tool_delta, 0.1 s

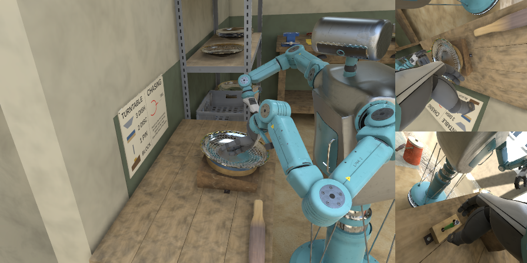R 249 702 1460, 0 100 -4, 22 -4 -97, 60, tips 15 9 125, 24 84 126, 6 84 125. L 67 522 904, -88 47 8, -38 -58 -73, 60, tips 15 -9 124, 24 -84 125, 6 -84 125. Base. Camera 811, -3 44 90, 100 6 0

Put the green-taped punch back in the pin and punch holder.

R495499454500500500501t500500500i500500500m500500500 L500500500500500500501t500500500i500500500m500500500 B500500500
